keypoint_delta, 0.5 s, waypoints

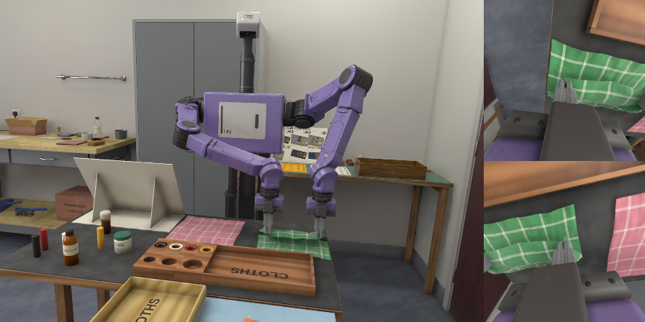R 106 473 1117, 0 100 0, -99 0 16, 2. L 279 473 1090, 0 100 0, -99 0 16, 3. Base. Camera 533, 1 20 98, 100 -3 0

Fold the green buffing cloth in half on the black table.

R499538445495499500504499498 L491538446504500499495500500 B500500500
